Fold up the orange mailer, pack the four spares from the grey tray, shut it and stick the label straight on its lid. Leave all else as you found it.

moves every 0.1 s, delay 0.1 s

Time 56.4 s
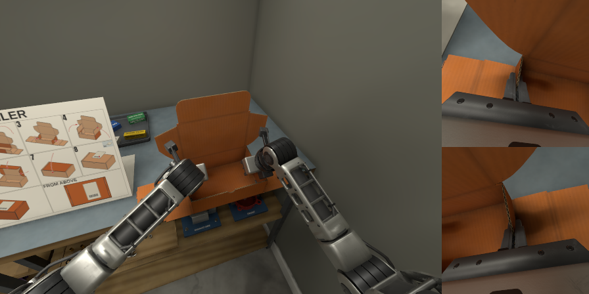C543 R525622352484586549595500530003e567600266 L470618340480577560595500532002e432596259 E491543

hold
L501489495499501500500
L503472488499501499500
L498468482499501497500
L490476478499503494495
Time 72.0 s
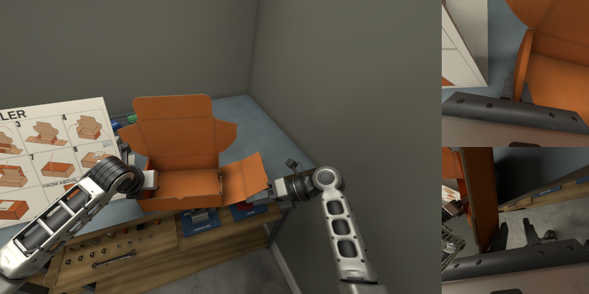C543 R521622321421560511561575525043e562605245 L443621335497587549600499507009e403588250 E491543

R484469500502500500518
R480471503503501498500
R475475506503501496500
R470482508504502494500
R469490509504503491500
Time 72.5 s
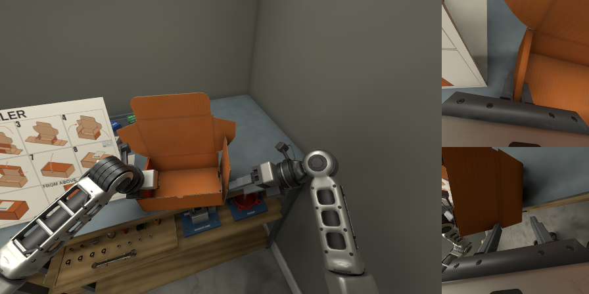C543 R509607322425564515565571527062e558605250 L443621335498587550600498508009e403588250 E491543

R475496508504504491500
R480500507505504492500
R481503506504503493500
R483504506504504492497
R488506507505506488500e488499504
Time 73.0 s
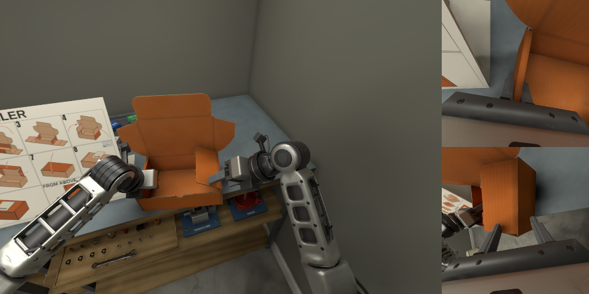C543 R498605326437574525577557528061e552604255 L442621335495587549600500509009e403588250 E491543

R491507508505507485500
R492508509505507484500
R494508509505508484496 L503506499
R496507510505508484500
R498506512505508485500
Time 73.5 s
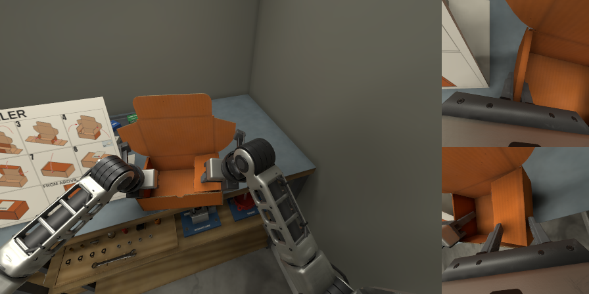C543 R493608330464585540593529521055e546603259 L442621335496587549600500509009e403588250 E491543

R498506513504508486500
R499507514504508486488
R501511515504507488500
R501516515503504491492
R505525513502502496500
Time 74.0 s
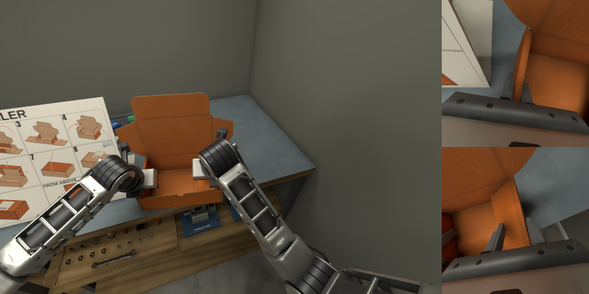C543 R494611337494586550600503508038e541600266 L441621335494587549599500511009e403588251 E491543

R508530508500500500490
R511522504
R510510503500500500494
R514503502
R516501503499501499490
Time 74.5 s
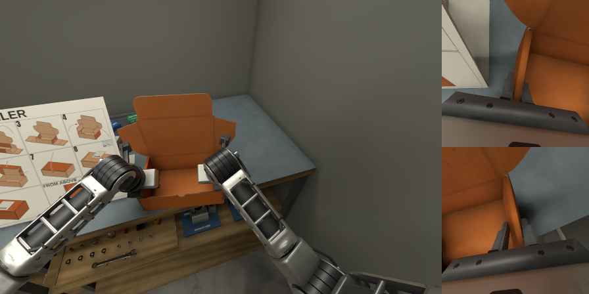C543 R497618339494586551600502508025e545601264 L443621335495587549600500509009e404588251 E491543

R509503503499502498490
R500506502500502497490
R498505502500501498491
R498506501499500498492
R499512501499501498493
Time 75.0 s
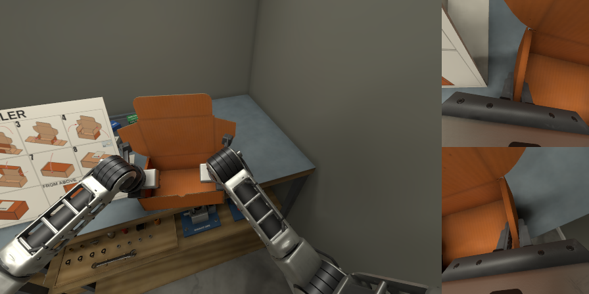C543 R498618340494586551600502508012e545602264 L442621335495587549600500510009e404588251 E491543

R499519500499501498495
R498524500499501499495
R498528500498501499497
R498528500497502500505
R498525500497502500500
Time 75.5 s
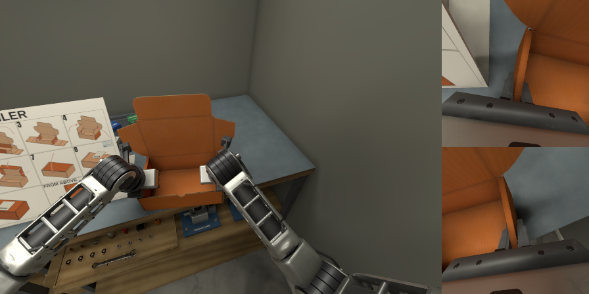C543 R498620340495585552600501509010e546602264 L442621336495587549600500510009e403588251 E491543

hold
hold
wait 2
R498512500499501500490 L502505499
R499507501 L503505500
R505505509 L509504508
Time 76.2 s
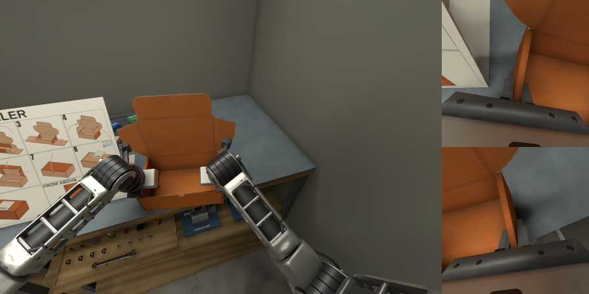C543 R498621340495586551600501508010e546602263 L442621335495587549600500510009e403588251 E491543

R511505518 L515504517
R514505523499502500500 L519504521
R514505522 L518504520
R510505522 L515504520
R506505524 L511504521
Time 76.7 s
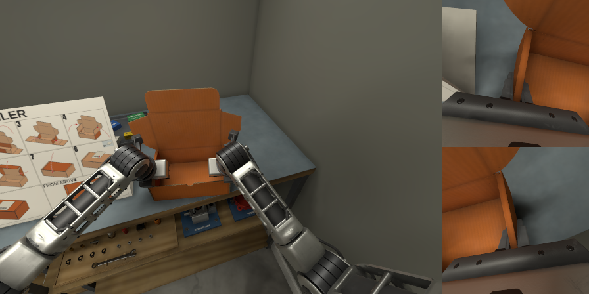C543 R504621349495586551600500509009e548600268 L448621345495587549600500509009e410588258 E491543

R503505525 L507504522
R500505526499502500500 L505504523
R499505526 L504504523501501499500
R499505526499501500500 L504504523
R498505526 L503504523
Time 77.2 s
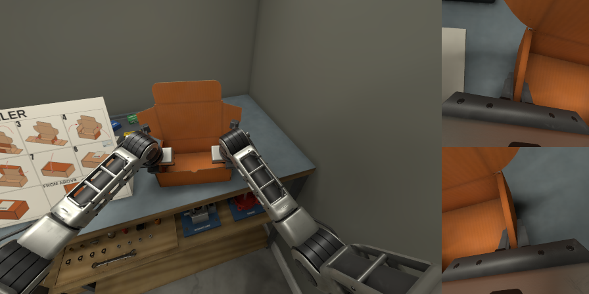C543 R505621362495586551600500510009e547596276 L449621357495587549599500510009e416585267 E491543

R498505526 L503504523
R498504525 L503504523
R498504525 L504504523501502499500
R498504526 L504504522
R498504526499502501500 L504504522
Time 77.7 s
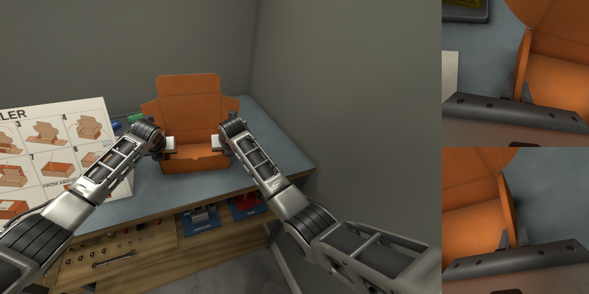C543 R504621375495586551599500511009e543590286 L448621370494587549599500511009e423580276 E491543

R499504525499502501500 L504504523501502499500
R498504525 L504504523
R498504526499502500500 L504504523
R498504524 L504504522501502499500
R499504515 L505504513
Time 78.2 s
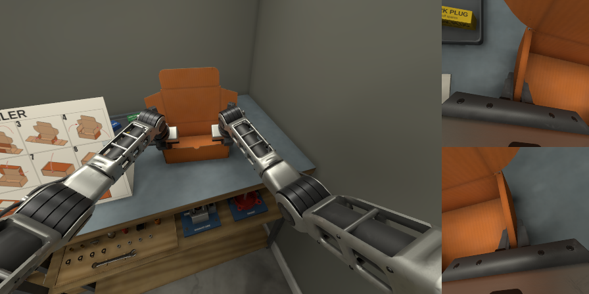C543 R503621389494586551599500512009e539579295 L447621383494587549599500512009e432572285 E491543

hold
hold
B501500500
B509500500
B524500500
L504504502 B539500500
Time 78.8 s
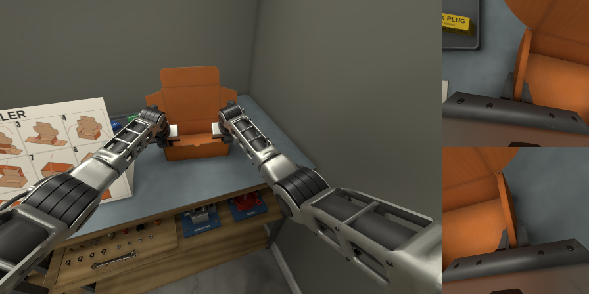C543 R503621391494586551599500512009e538576298 L447621385493587549599500513009e435568288 E491543

B548500500
B549500500
B542500500
B529500500
B512500500
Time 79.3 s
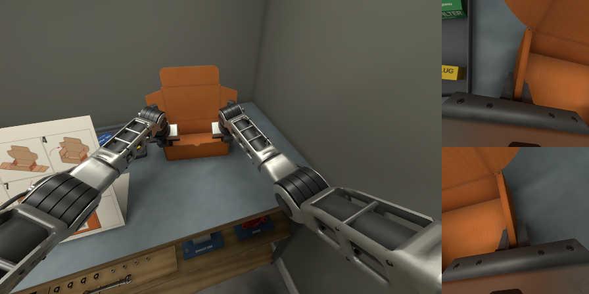C543 R503621391494586551599500512009e538576297 L447621384493587549599500513009e435568287 E491543

hold
hold
R499504500499502501517 L505504499501502499517 B501500500
hold
hold
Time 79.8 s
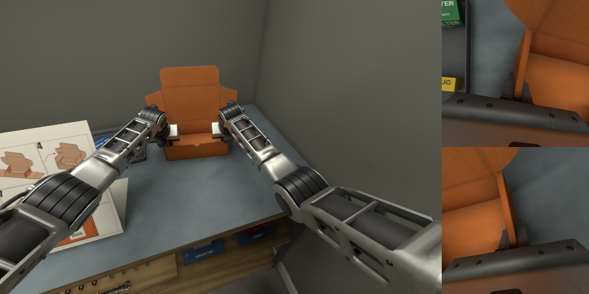C543 R503621391493586551599500512015e538576298 L447621385493587549599500513011e435568288 E491543

R501505500499502500500
R501497499 L500498499500501499500
R501480497 L500481497
R501464495500501500524 L501464496501501500524
R501455493 L501455494
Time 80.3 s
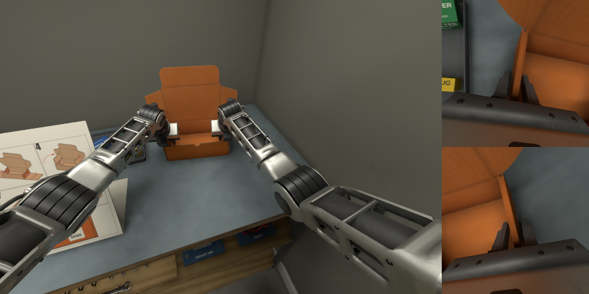C543 R503617390495586550599500510026e538575297 L448618383495587549599499511026e433569286 E491543

R503459489502500500511 L502459488502500500523
R505470478507501501500 L505470478506501500500
R507477468511502501505 L506478469509501500504
R512471469513502500500 L510473468511502500500
R516461475514502500505 L515465472512502501504
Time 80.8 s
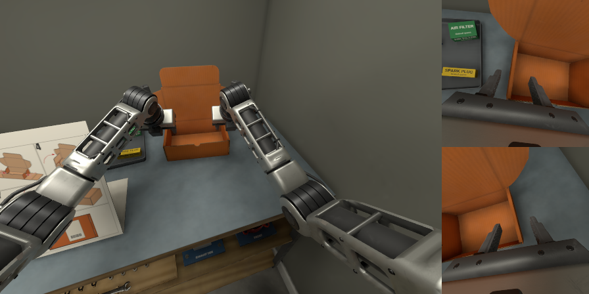C543 R505597380495581559600500508060e542583292 L450598374496582557600499509059e422574280 E491543

R518455480514503501500 L517460477512502501500
R519453484514503501505 L518457480512502500505e492500496
R519451486515502501500 L518455481513502500500
R519451486515502500505 L519455481513502501504
R519451485515503500500 L519455481513502501500
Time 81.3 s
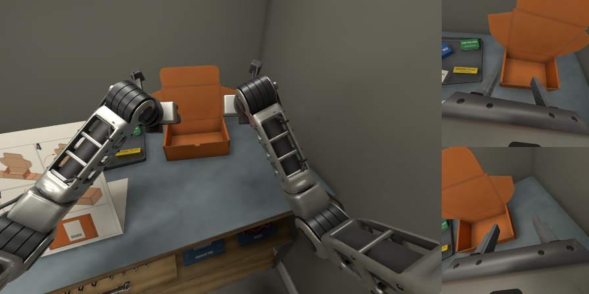C543 R515572369497561579600500504070e550589287 L459575361498566575600498505068e417577276 E491543

R519450485515503501505 L518454482513503500504
R519450485515503501500e511494508 L518454481512503500500
R519452486514503500500e511492509 L519454481513502501504
R512470491509502500500 L519455481513502501500
R504490497 L517456482512502500500
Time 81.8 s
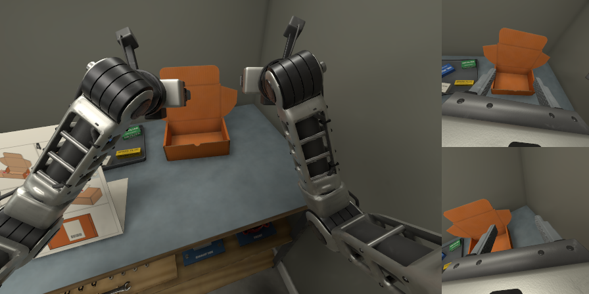C543 R525545361501537593600501499080e556587289 L469550350501545589600499500080e420573280 E491543

L511473489508501500500
L504491496
L500499500
hold
R500500500
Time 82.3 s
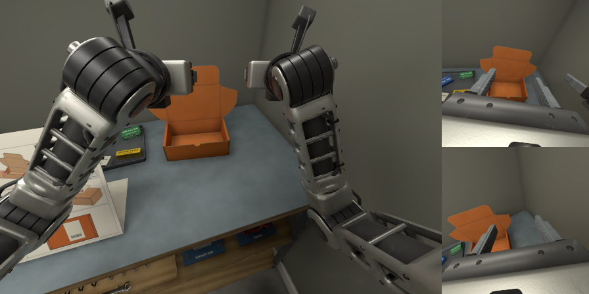C543 R527543360502534594600501498080e556586290 L474537345502534594600499498080e423570283 E491543

B500500503
B500500510
B500500518
B500500525
R499500500 L499500500 B500500532
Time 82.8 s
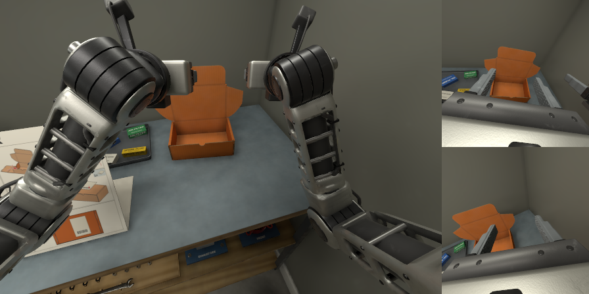C543 R526543360502534594600501498080e557586289 L474538345502534594600499498080e424570284 E491543

B499500539
R499500500500499500500 B499500546
L499500499 B499500552
R499500500 B500500557
B500500563
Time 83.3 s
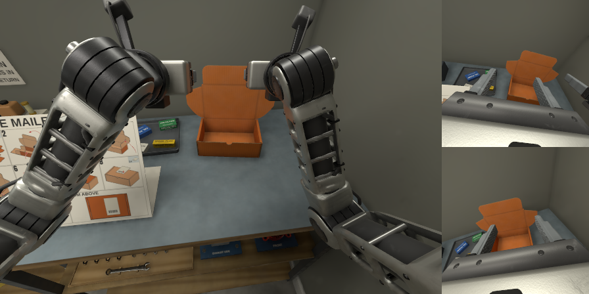C543 R526543360501534594600501499080e558586289 L474538345502534594600499498080e424570285 E491543

B499500568
B499500571
B499500574
B499500577
B499500580
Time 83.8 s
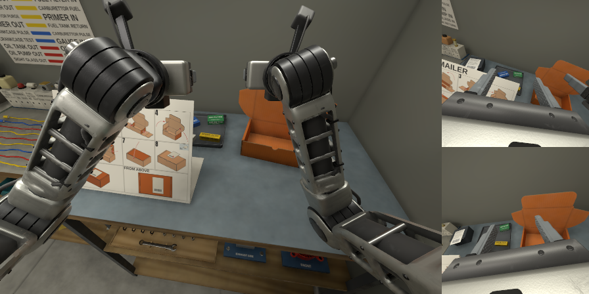C543 R526543360501534594600501499080e558586288 L474538345502534594600499498080e424570285 E491543

B499500581
B499500582
R500500500 L500500500 B500500582
B500500581
B499500579
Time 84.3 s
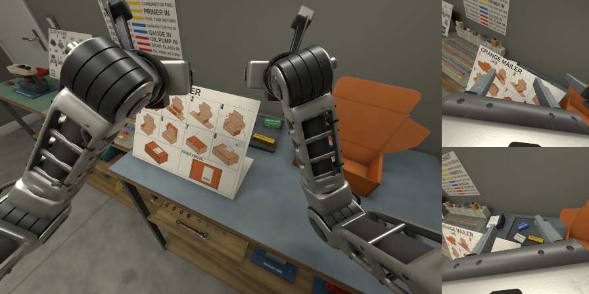C543 R526543360501534594600501499080e558586288 L474538345502534594600499498080e425570285 E491543

B499500577
B499500575
B499500571
B499500567
B499499562
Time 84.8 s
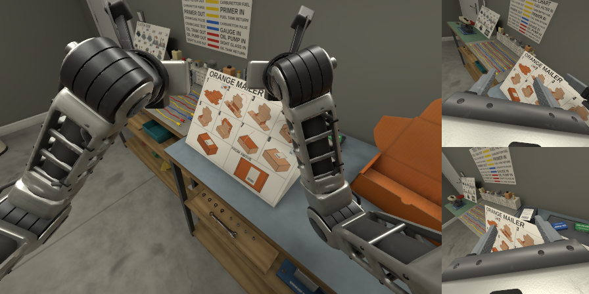C543 R526543360501534594600501499080e558586288 L474538345502534594600499498080e424570285 E491543

B499499557
R501500500 B500500552
B500500546
B500500539
L501500500 B500500531
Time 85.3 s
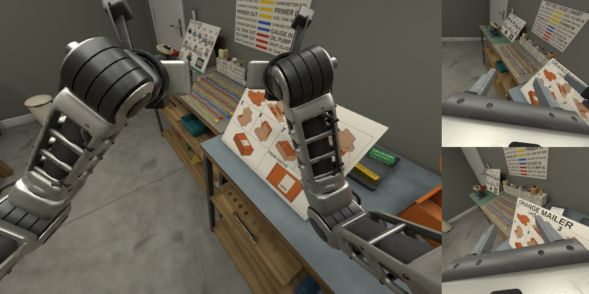C543 R526543360501534594600501499080e557586289 L474538345502534594600499498080e424570284 E491543

R501500500 B500500524
R501500500 B499500517
R502500500 L501500500 B499500510
hold
hold
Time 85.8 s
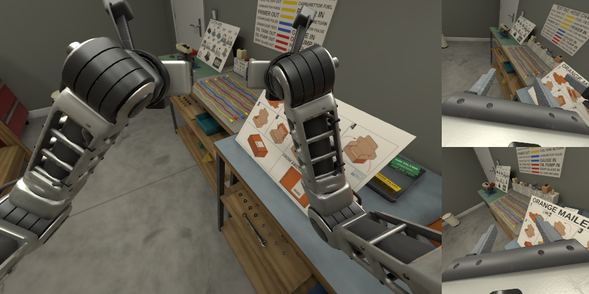C543 R527543360501534594600501499080e556587290 L474538345502534594600499498080e423570283 E491543

hold
hold
E499500
E487498
E461494
E428490
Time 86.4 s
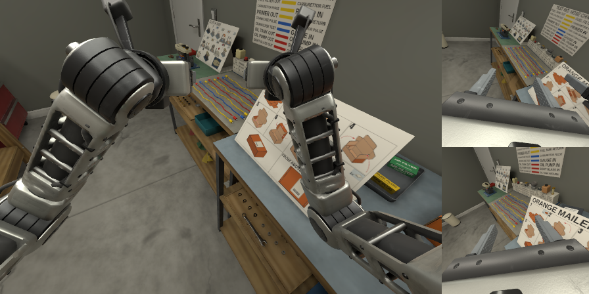C543 R525543360500534594600501500080e556587290 L473538344501534594600499499080e422570282 E491543

E396485
E375482
E368481
E376483
E398486
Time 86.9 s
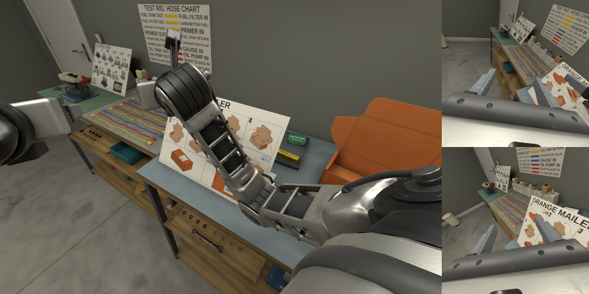C539 R454544354451534580586501551080e516588310 L417539313452534581586499551080e406572234 E460538

E432491
hold
hold
hold
hold
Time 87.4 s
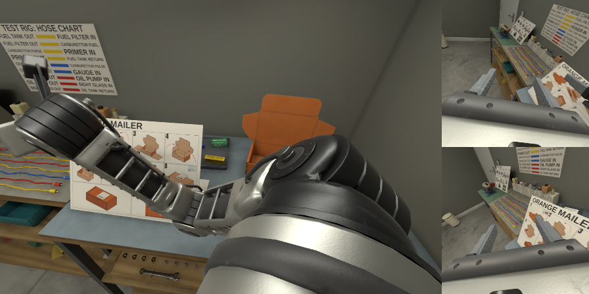C536 R411545328426534557561501579080e485589310 L391540277426534558562499579080e410573199 E438536

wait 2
R499498500
R492485501
R485472502
R482467502
R481466502
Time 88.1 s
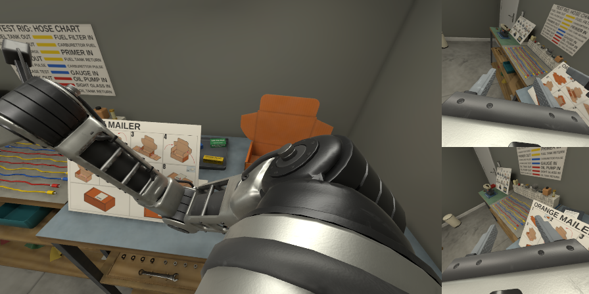C536 R407539328425534557561501579080e479584310 L391540277426534558561499579080e410573199 E438536

R481466502
R483469501
R490481501
hold
hold
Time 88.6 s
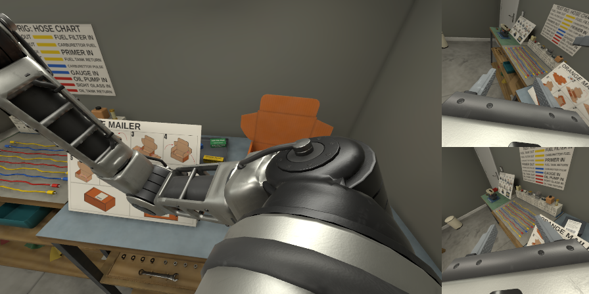C536 R398523329425535557561501579080e466570310 L391540277426534558561499579080e410573199 E438536

R500500500
Re502498505
Re507493518
Re512486531
Re515481535
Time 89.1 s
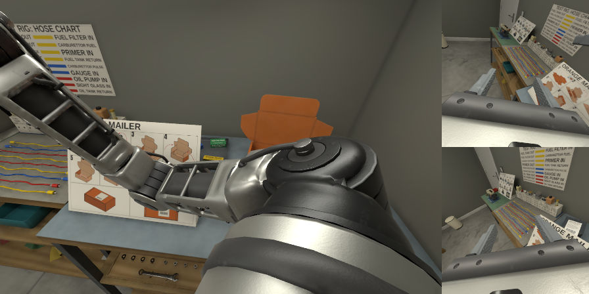C536 R398523329425534557561501579080e468568314 L391541277426534558561499579080e410573199 E438536

R500500500e517477535
Re517474532
Re517472529
Re517470526
Re516470522
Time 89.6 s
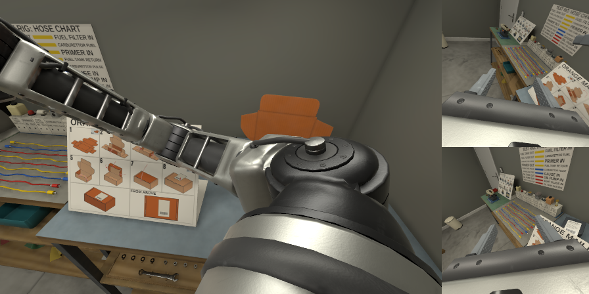C536 R398523329425534557561501579080e477555332 L391540277426534558561499579080e410573199 E438536

Re516468519
Re516468516
Re515468513
Re515467510 Le500502502
Re515466508
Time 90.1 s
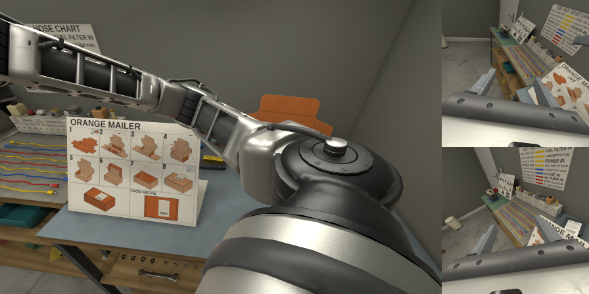C536 R398522329425534557561501579080e485537342 L391540277426534558561499579080e410572199 E438536

Re514465505
Re511474503
hold
hold
hold
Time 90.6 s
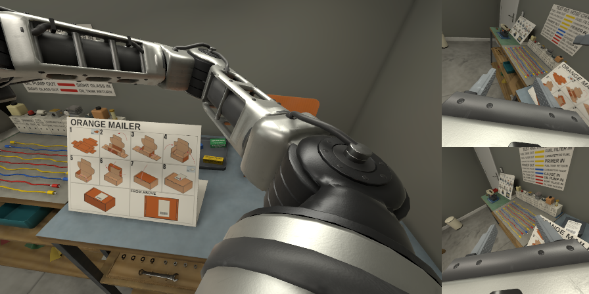C536 R398523329425534557561501579080e491523344 L391541277426534558561499579080e410573199 E438536

R500500500
R502501502
R513507515499499497500
R525513531497498494500
R532516539496497491500
R534518539495496489500
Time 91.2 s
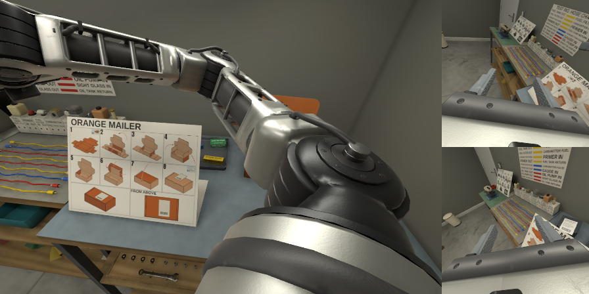C536 R404526336426539555560500580080e499526348 L391541277426534558561499579080e410573199 E438536

R533518537494495488500e547505509
R533518537494495487500e544501505
R534518537495496487500
R535518536495496487494
R535520536494496487500
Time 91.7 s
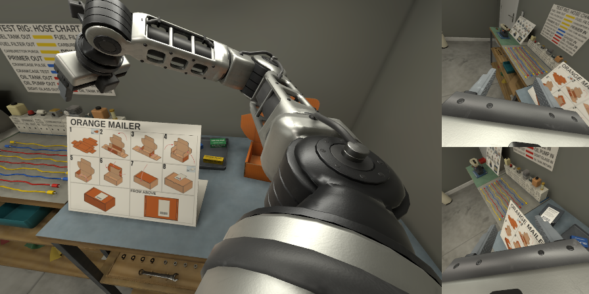C536 R422536357433560544552495585080e524528352 L391540277426534558561499579080e410573199 E438536

R535519537494496488490
R535519536495496488500
R536521535495496487495
R536523533494496487500
R536526531494496487494
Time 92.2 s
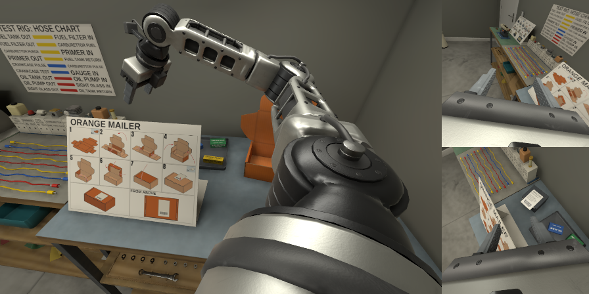C536 R442547377447579532543493590063e537531351 L391540277426534558561499579080e410573199 E438536

R536530528495496487500
R536532525495495487494
R535536521495495487500
R535539517495496487494
R534541513495496488500
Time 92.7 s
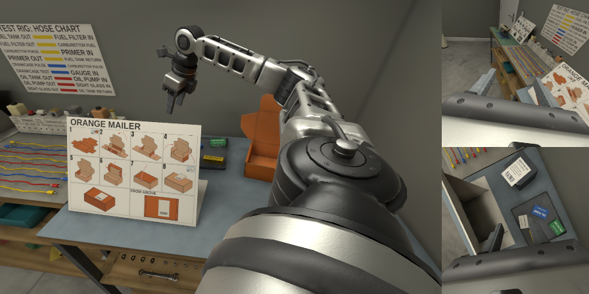C536 R462564392465592518533494594051e542533350 L391540277426534558561499579080e410573199 E438536

R532543510495496488500
R531545507494496487500
R530546506494496487500
R528546505495496487500
R527546504495496488497e492505503
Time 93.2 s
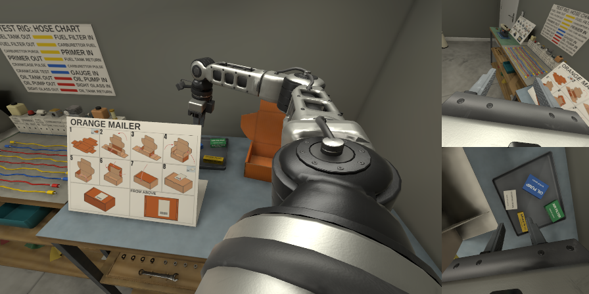C536 R480588397488599505524498597045e543536350 L391540277426534558561499579080e410573199 E438536

R523548504497497492500e495505501
R517546504499499497500e498506500
R510530502
R503510501500500500500
hold
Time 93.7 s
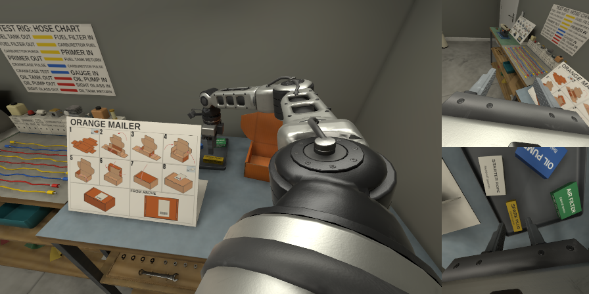C536 R491612399500600500520500598042e541539350 L391540277426534558561499579080e410573199 E438536

hold
hold
hold
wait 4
R501516500
R501530499
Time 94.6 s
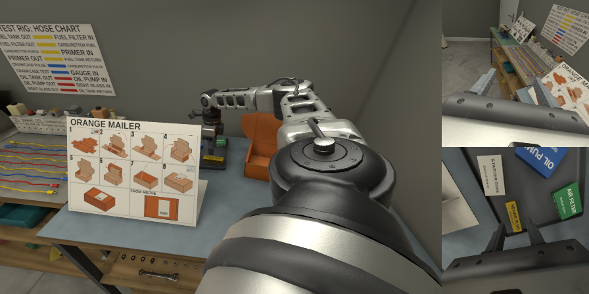C536 R491612399500600500520500598042e541539350 L391540277426534558561499579080e410573199 E438536

R501529499
R501520499
R501513500
R500509500
hold
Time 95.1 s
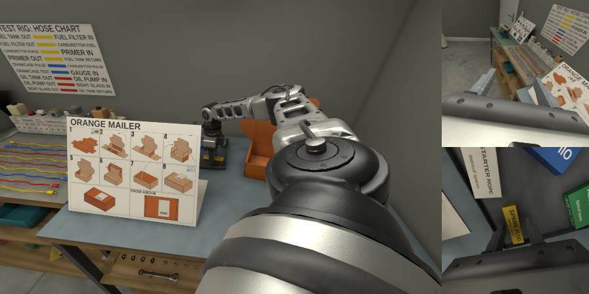C536 R491624399500600500520500598042e538543350 L391540277426534558561499579080e410573199 E438536

hold
R500500500500500500476
hold
hold
hold
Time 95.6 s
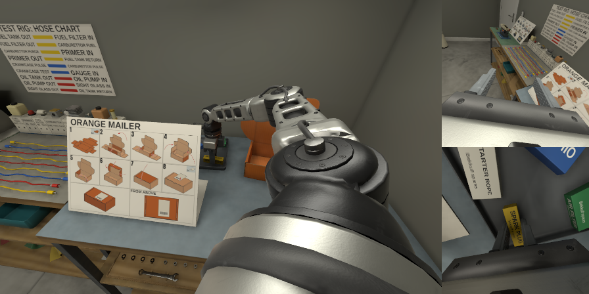C536 R491625399500600500520500598023e537543350 L391540277426534558561499579080e410573199 E438536

R500499500500500500492
R500494500
R500487500
R500478500
R500474500
R500482500
